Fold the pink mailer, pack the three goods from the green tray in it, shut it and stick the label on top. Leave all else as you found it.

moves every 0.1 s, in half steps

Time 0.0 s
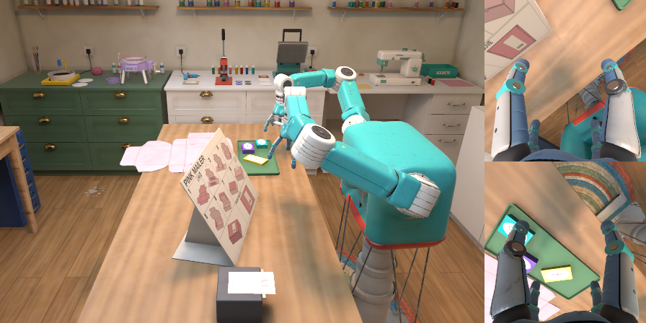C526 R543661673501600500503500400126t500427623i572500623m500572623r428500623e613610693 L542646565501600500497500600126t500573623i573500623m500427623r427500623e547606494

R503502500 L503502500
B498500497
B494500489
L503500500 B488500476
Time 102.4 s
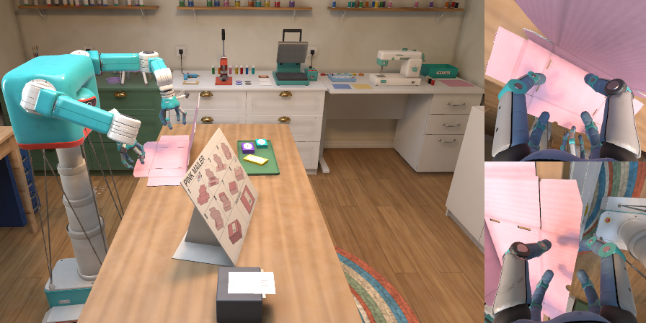C526 R385687637537593507422527557059t500464623i536500623m500536623r464500623e405625570 L421658676514599503598486486079t500546624i546500623m500454623r454500623e392603741

R481520518499498494500 L492560494492424504500
R481520518499498494500 L495560493492426507500
R484518518501498496500 L502562494491426508500
R482518519501498496500 L508564493491426508500
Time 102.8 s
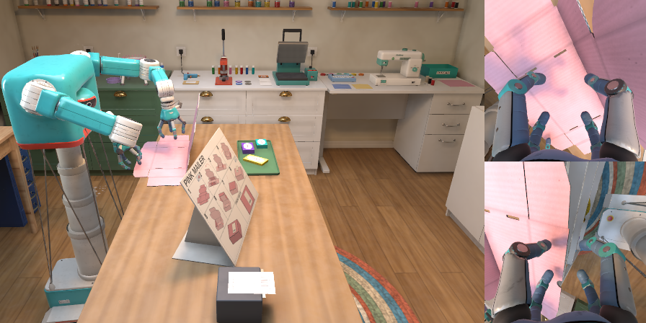C526 R381690641541591509423529556059t500464623i536500623m500536623r464500623e404630576 L419671676508600503591492541079t500546624i546500623m500454623r454500623e391612739

R482520519501498493500 L518566494491426511500
R484518518501498493500 L526564493492432514500
R491512511 L522542495495458509500
hold
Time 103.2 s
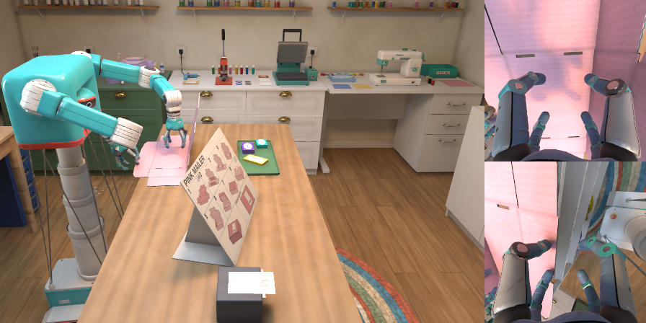C526 R378692644544589510423532556059t500464623i536500623m500536623r464500623e402634581 L422681675500600500568500574079t500546624i546500623m500454623r454500623e390621735

hold
hold
hold
hold
R504506501 L507504498499500502500
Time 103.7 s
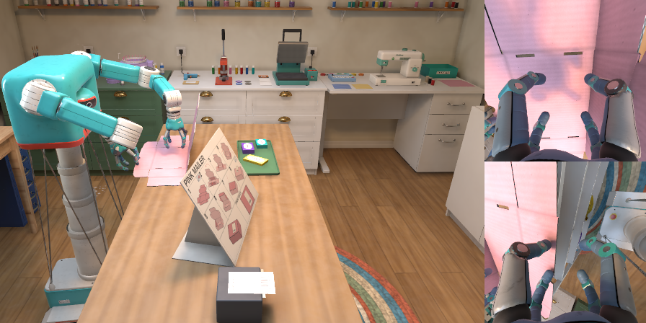C526 R378692643544589510423532556059t500464623i536500623m500536623r464500623e402634581 L421681675500600500568500573079t500546624i546500623m500454623r454500623e390621735

R506508502e495510526 L506506499
R506508502
hold
hold
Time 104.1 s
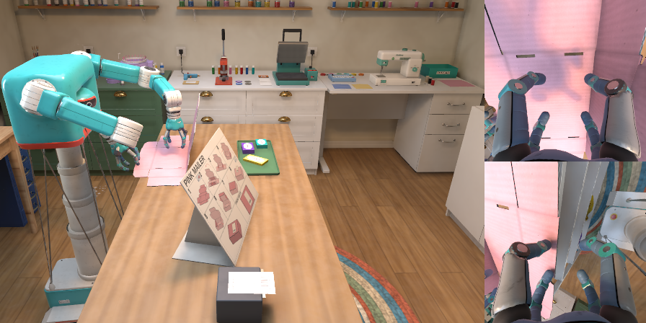C526 R378693644544589510423532556059t500464623i536500623m500536623r464500623e403633581 L421681675500600499568500574079t500546624i546500623m500454623r454500623e390621736

L507520498
L507536501500498500500
L507544501500496500500
R504506501 L508542499
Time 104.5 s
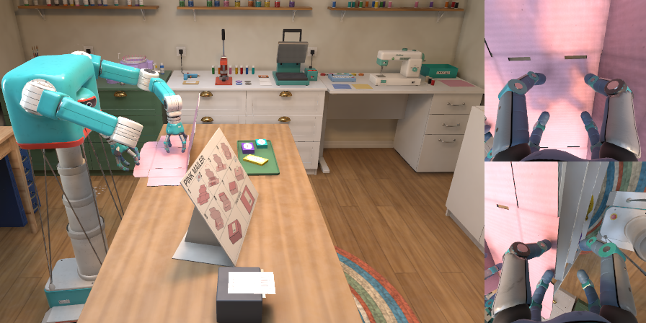C526 R378693644544589510423532556059t500464623i536500623m500536623r464500623e403633581 L421688676500600500566500575079t500546624i546500623m500454623r454500623e389624735

R514504498499498502500 L507532498
R525502497 L507522498
R531502499500498500500 L507520498
R528502500500496500500 L507524498
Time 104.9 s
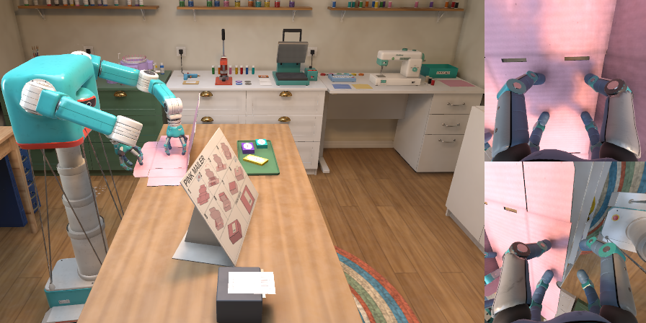C526 R382692643544589510423532555059t500464623i536500623m500536623r464500623e404631579 L421690675500600499566501575079t500546624i547500623m500454623r454500623e389626735

R518502499
R510504500 L506524499
Li499500501
Lt500501499
R506506502 Lm500500501
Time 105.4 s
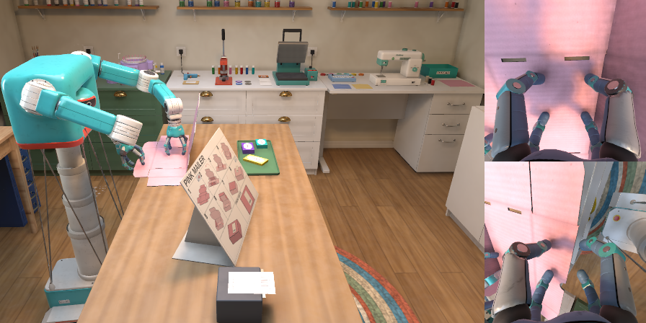C526 R384692643544589511422532554059t500464623i536500623m500536623r464500623e404629577 L421690675500600499566501575079t500546623i547500622m500454623r454500623e389626735

R516506502 L506526499i499500502
R526506503499500502500 L506528499
R526498503498502506500 Li498500502
R525490504498504509500
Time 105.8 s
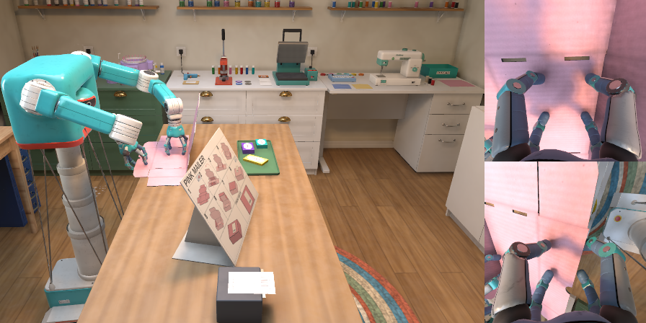C526 R388692643543590510422531554059t500464623i537500623m500536623r464500623e404628576 L421690675499600499567501575080t500547623i547500623m500454623r454500623e389626734

R522486505497504510500 Lt500500501
R523482503496504512500e507482513
R523480503494506513500i496500499 L506528499i498500502r499500500
R525478504495508516500i494500499 L506528499501500498500
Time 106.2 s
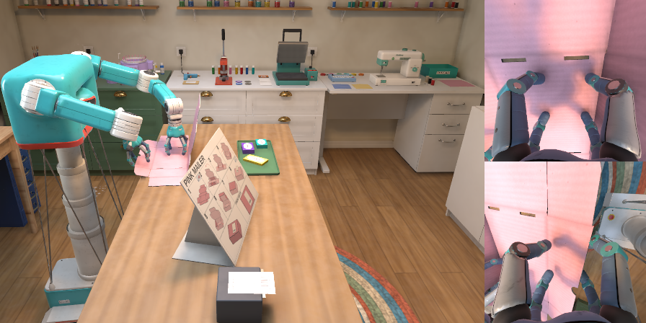C526 R390687643535593507422525557060t500464623i541500624m500537624r464500623e406624575 L422690675499600499566501575079t500547623i547500623m500454623r454500623e389626734

R533474503495510522500i493500499 L504528501
R542472505496512525500i492500499 Lm500499501r499500501
R548474507495512526500i491500499m500498499 Li497500502
R551476507496510525500m500497499
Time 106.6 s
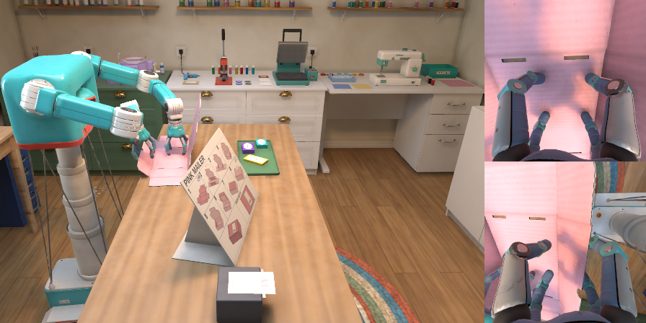C526 R396681643518598502423513563062t500464623i538500623m500539624r464500623e407620573 L422690675499600499566501575079t500547624i547500623m500454623r454500623e389626734

R552482508498508519500i493500499m500496499
R554490509499504514500i493500499
R555496511499502512500m500495499 Lm500498501
R555504511498500509500m500495499
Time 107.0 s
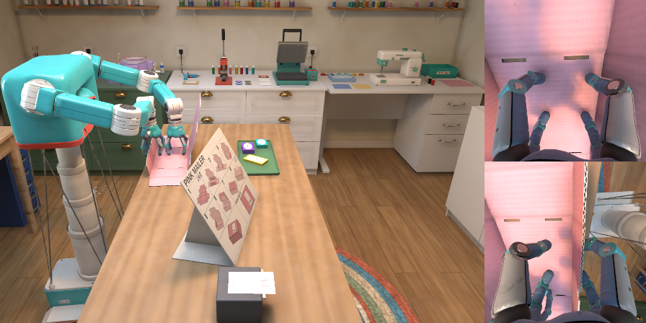C526 R404678644507600501425505566062t500464623i536500623m500539623r464500623e407618573 L422690675499600500566501575079t500547624i547500623m500454623r454500623e389626734

R555512511499500507500m500494499
R553518511499500507500
R542518508 Li497500501m500498500
R531516506499500502500m500495500 Lr498500500
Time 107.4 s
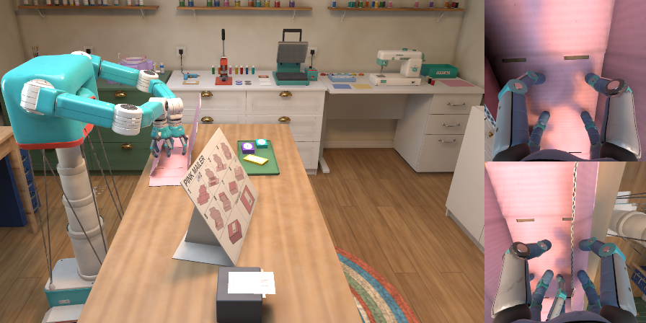C526 R413680645501600500425500566060t500464623i536500623m500537623r464500623e407619575 L422690675499600499566501575079t500547624i547500623m500454624r454500624e389626734

R519512505499500502500m500495500 Lm500497500
Ri495500499
Ri496500500
Ri497500500 Lr499500500
Li496500502
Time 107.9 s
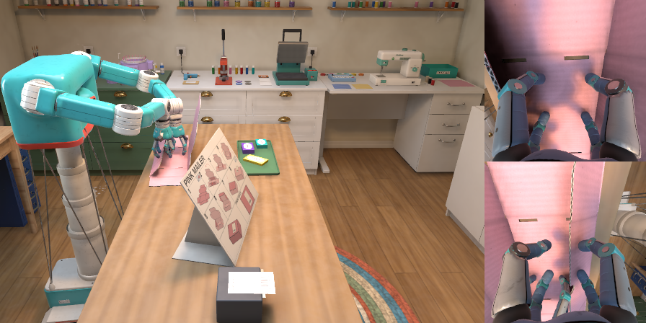C526 R415681645500600500425500566059t500464623i535500623m500536623r464500623e407619576 L422690675499600500566501575079t500547624i547500623m500454623r454500623e389626734

R513508503i498500500
R515510504
Li496500501
R513510503 Lm500497500r499500500
Ri499500499
hold
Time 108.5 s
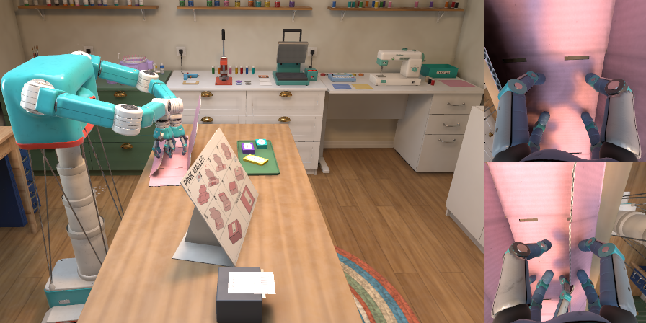C526 R415681645499600500424499565059t500464623i535500623m500536623r464500623e407619576 L422690675499600500566501575079t500547624i547500623m500454623r453500623e389626734

Ri499500500m500497500
Lm500496500
hold
Ri500500501
R513510503498502499500
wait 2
Ri501500500m500497499
hold
Lr500500501
hold
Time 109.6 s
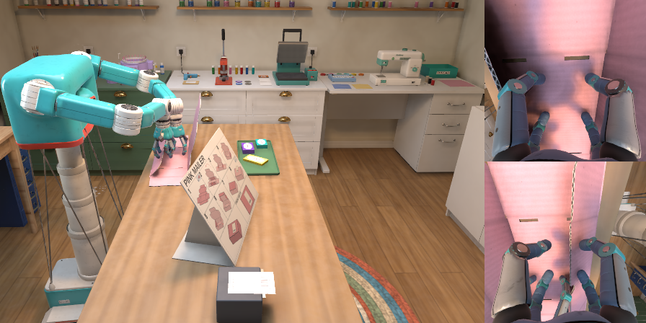C526 R415681645499600500424499565059t500464623i536500623m500537623r464500623e407619576 L422690675499600500566501575079t500547624i547500623m500454623r453500623e389626734

hold
hold
hold
Rm500497500
Ri500500499 Lm500495501
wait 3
Ri500500501 Lm500495500
Rm500496501
hold
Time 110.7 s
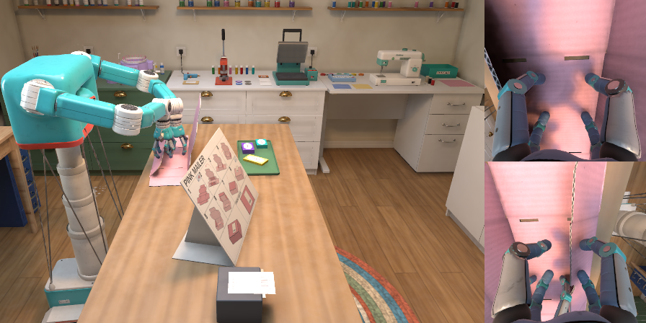C526 R415681645499600500424499565060t500464623i537500623m500537623r464500623e407619576 L422690675499600499566501575079t500547624i547500623m500454623r453500623e389626734

hold
hold
Rm500496500
Li495500502r501500500
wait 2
Lm500494500
Li495500501
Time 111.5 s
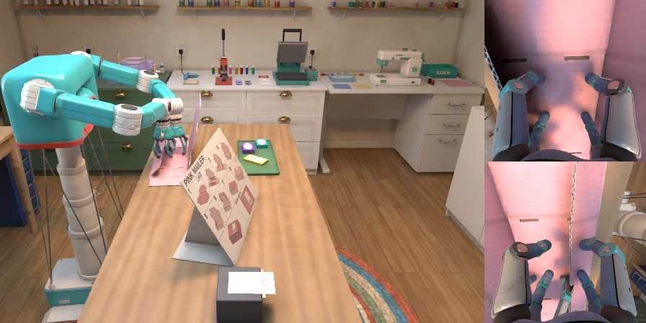C526 R415681645499600501424499565059t500464623i536500623m500537624r464500623e407619576 L422690675499600500566501575079t500547624i546500623m500454623r453500623e389626734

hold
Rm500496499
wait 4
Rm500495500
hold
hold
Ri500500499
hold
hold
hold
Lm500493499
hold
hold
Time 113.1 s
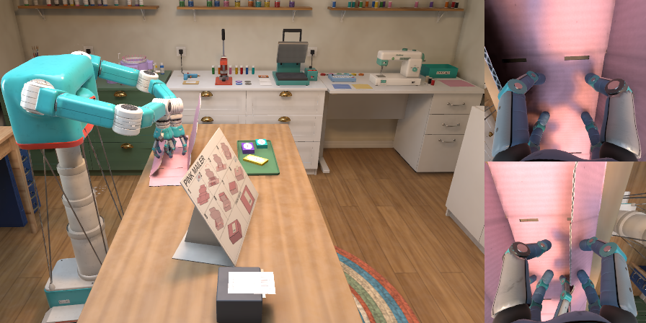C526 R415681645499600500424499565059t500464623i536500622m500537623r464500623e407619576 L422690675499600499566501575079t500547624i547500623m500454623r453500623e389626734

Lr502500500
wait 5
Lt500499499
Lm500495500
hold
hold
hold
Lt500501501r503500501
hold
hold
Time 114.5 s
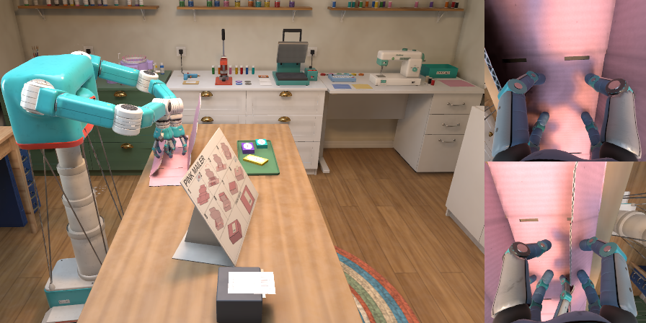C526 R415681645499600500424499565059t500464623i536500622m500537623r464500623e407619576 L422690675499600499566501575080t500547623i547500623m500453623r453500623e389626734

Lm500496500
Ri500500501
hold
hold
hold
Rm500494499
hold
Lm500497500
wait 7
Lm500498500r503500500
hold
hold
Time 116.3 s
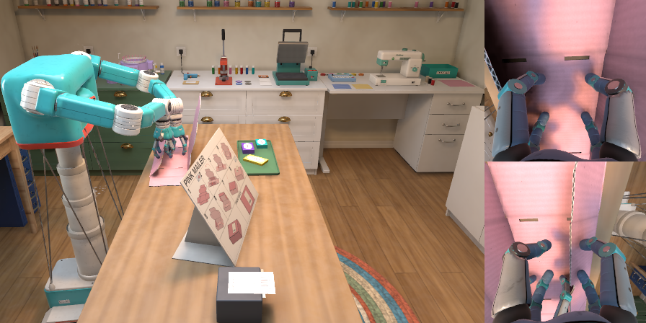C526 R415681645499600500424499565059t500464623i537500623m500536623r464500623e407619576 L422690675499600499566501575080t500547624i547500623m500453623r453500623e389626734

hold
Rm500494500
hold
hold
Li494500501
hold
Rm500495500 Lm500499499
Lr504500500
hold
Lm500498500
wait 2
Lt500499499
Lm500497500
Rm500495499 Lr504500501
hold
Lm500496501
Lt500501501
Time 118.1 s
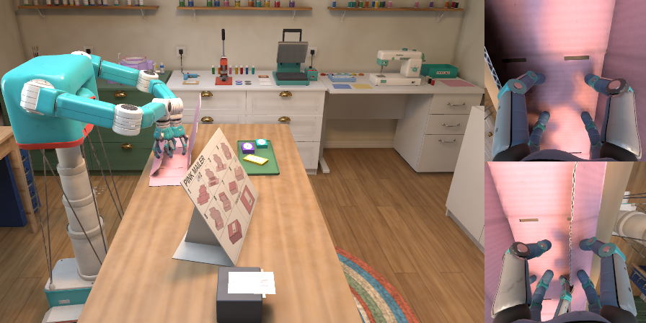C526 R415681645499600500424499565059t500464623i537500623m500537623r464500623e407619576 L422690675499600499566501575078t500546623i547500623m500455623r454500623e389626734

Lm500496500
hold
hold
Lm500495500r503500500
hold
Li493500501
Ri500500499
hold
hold
Lm500494500
Ri500500501m500494500
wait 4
Lm500493500
Rm500495499 Li492500501
Li492500502
hold
hold
Lm500493500
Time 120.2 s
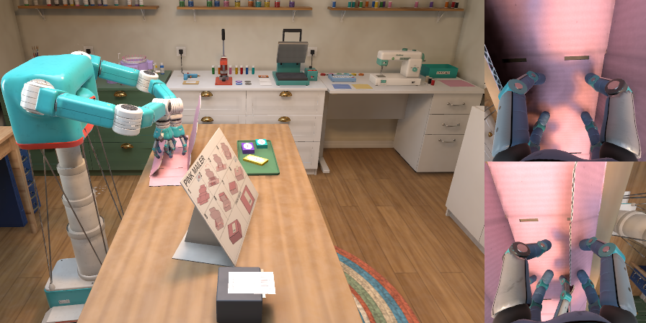C526 R415681645499600500424499565059t500464623i536500624m500536623r464500623e407619576 L422690675499600500566501575079t500547624i546500623m500454623r454500623e389626734

Li492500501
Ri500500499 Lm500493500
hold
hold
hold
Lm500492500
Ri500500501
hold
Rm500495500
Li492500500
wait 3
Lm500492499
hold
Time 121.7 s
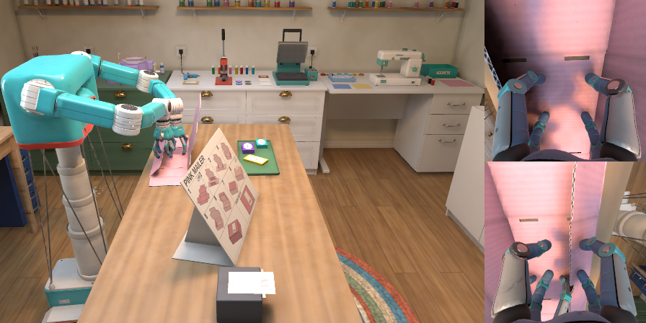C526 R415681645499600500424499565059t500464623i537500624m500536623r464500623e407619576 L422690675499600499566501575080t500547624i547500623m500454623r454500623e389626734

hold
hold
Li492500501
Lt500499499
Lm500494500r502500500
Ri500500499
hold
hold
Lm500495500
Lt500501501
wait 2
Lm500496500r503500501
hold
Li492500502
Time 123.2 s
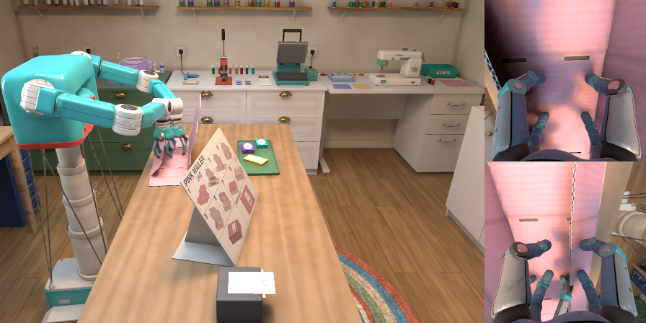C526 R415681645499600500424499565059t500464623i536500623m500536623r464500623e407619576 L422690675499600499566501575081t500546623i547500623m500453623r454500623e389626734

hold
Lm500497500
hold
hold
Li492500501
hold
Lm500498500
hold
Lr502500500
hold
Rm500495499
hold
Lm500499500
hold
hold
hold
Rm500494500 Li492500500m500500499
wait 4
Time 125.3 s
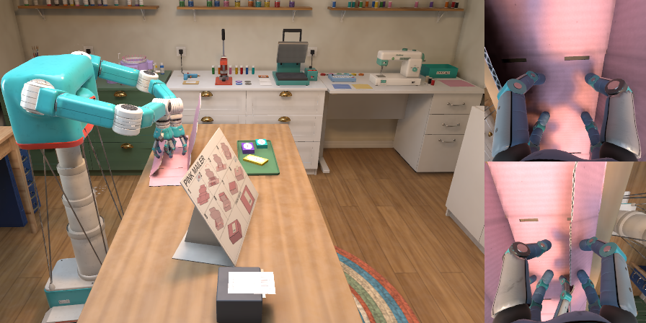C526 R415681645499600500424499565059t500464623i536500623m500536623r464500623e407619576 L422690675499600499566501575079t500547624i547500623m500455623r454500623e389626734

R502502501 Li492500501m500498500
R490496500498502496500 Lt500499499
R483494499499502494500
R480494500499500494500
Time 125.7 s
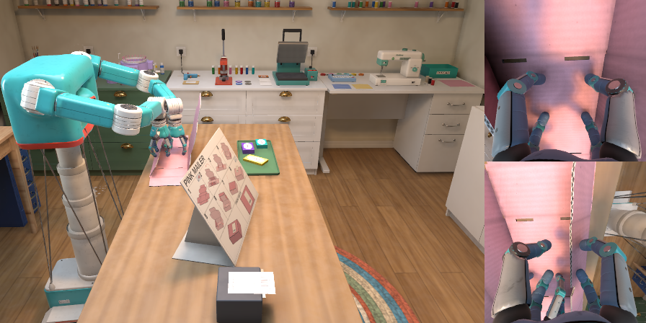C526 R412679645502600501425501566057t500464623i536500623m500534623r464500623e407618575 L422690675500600500566500575079t500546623i546500623m500453623r453500623e389626734

R478496498499500494500m500497499
R478500498499500494500m500499499 Lm500500501
R477502500 Lt500501501
R477504500500500497500m500501500
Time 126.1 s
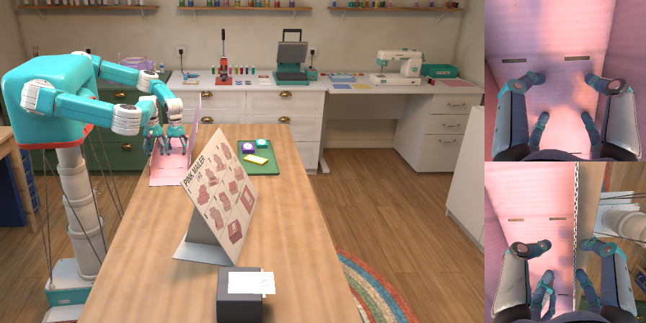C526 R405678644507600501425505566056t500464623i536500623m500533622r464500623e407618573 L422690675499600500566501575079t500546623i546500623m500453623r453500623e389626734

R476508499500500497500
R477506500500500497500m500503501 Lr503500501
R486488502500500497500 Li492500502
R494468501e506470505 Lm500500501
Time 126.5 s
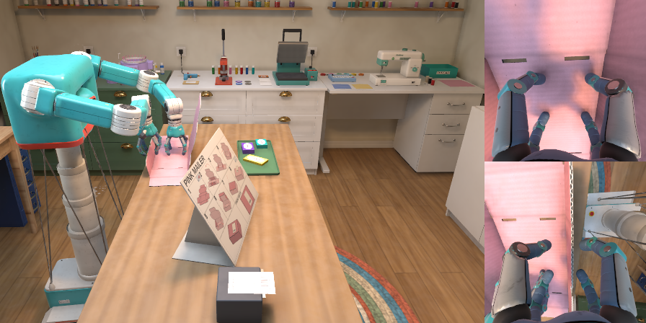C526 R400675643510600501425507566058t500464623i536500623m500535623r464500623e407618572 L422690675499600499566501575080t500547624i546500623m500454623r454500623e389626734

R500458497
R501458493m500501500 Lr503500500
R500458490 Li493500501
R503462490
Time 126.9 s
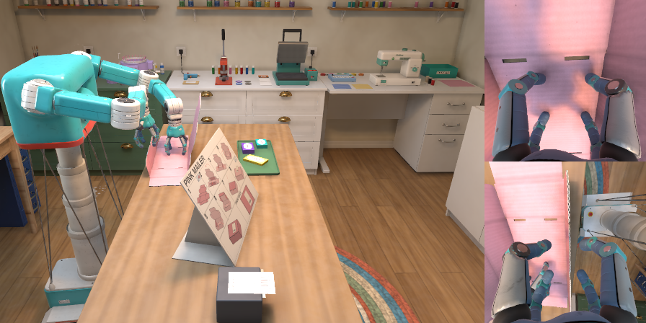C526 R399666641510599501425507566059t500464623i536500623m500536623r464500623e408611570 L422690675499600500566501575080t500547624i546500623m500454623r454500623e389626734

R505480494
R506496499
hold
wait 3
R508502506
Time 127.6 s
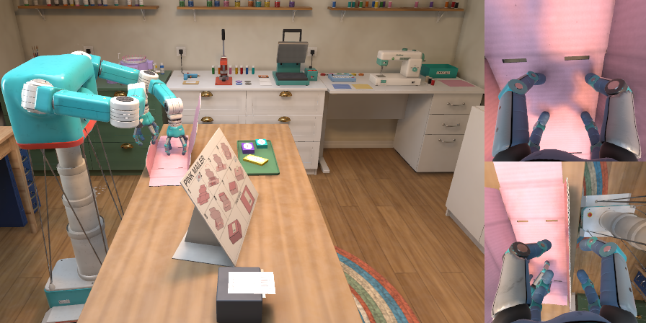C526 R399663640510600501425507566059t500464623i536500623m500536623r464500623e408610569 L422690675499600500566501575080t500547624i546500623m500454623r454500623e389626734

hold
Lr502500500
R506504505
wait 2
R503504502
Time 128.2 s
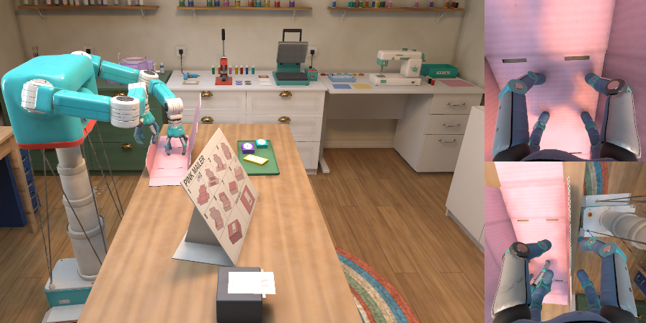C526 R399663641510600501425507566059t500464623i536500623m500536623r464500623e408610569 L422690675499600500566501575080t500547624i546500623m500454623r454500623e389626734

R500506503499498504500
R496506502501494508500
R489506501502492514500e501488498
R482508501502490517500e501490496
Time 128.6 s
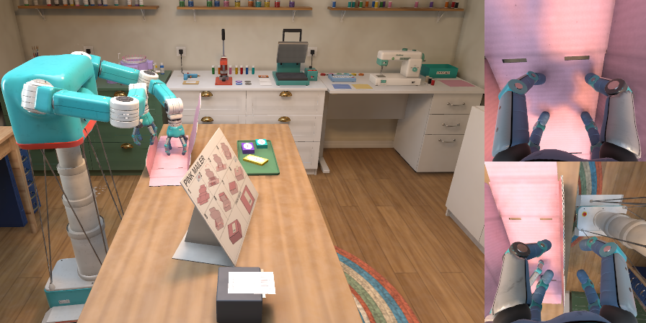C526 R396664640502600502422501563059t500464623i536500623m500536623r464500623e408610568 L422690675499600500566501575080t500547624i546500623m500454623r454500623e389626734

R476506501504488521500e499494494
R470504502506484525500e499496492
R468502502508482529500e499496489
R462500503512482533500e497496485 Li494500500m500499500
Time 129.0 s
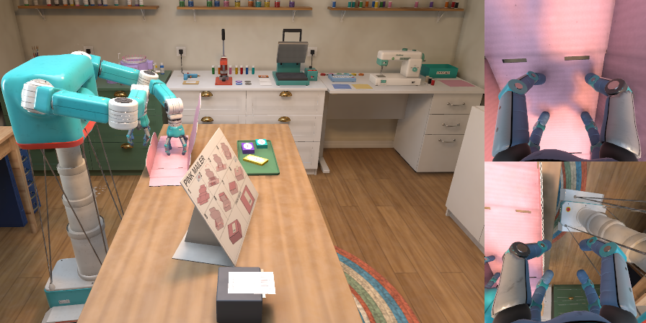C526 R388664640483598507417482552059t500464623i536500623m500536623r464500623e408610566 L422690675499600500566501575080t500547624i546500623m500454623r454500623e389626734

R458494505516482535500e496496482
R454488507520482539500e495500481
R456480511525484540500e494498475
R459472513529486541500e494494472
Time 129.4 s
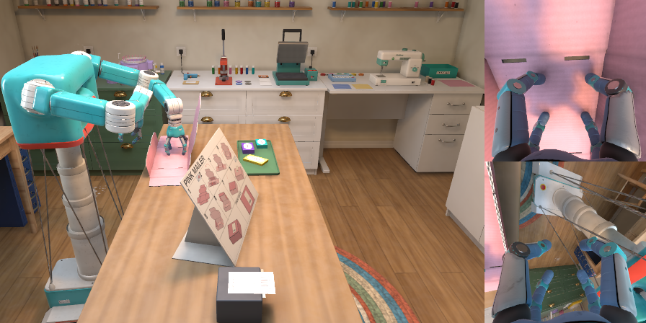C526 R376659642454587519421451536059t500464623i536500623m500536623r464500623e406611561 L422690675499600499566501575080t500547624i546500623m500454623r454500623e389626734

R462464516533490542500e492494471 Lt500499499
R468456518537494540500e490494467 Li494500501
R477448523541498538500e489496466
R489442527544504538500e489492463
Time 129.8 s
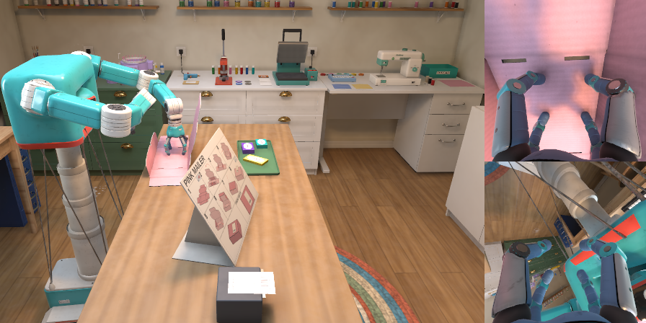C526 R367648647431561540439422513059t500464623i536500623m500536623r464500623e404612555 L422690675499600499566501575079t500546623i546500622m500454623r454500623e389626734

R502436530548512536500e485494460 Li494500502r501500501
R518434532549520531500e483492456 Lm500500501
R535434530547528527500e482490455 Lt500501501
R552438528544534525500e480490454
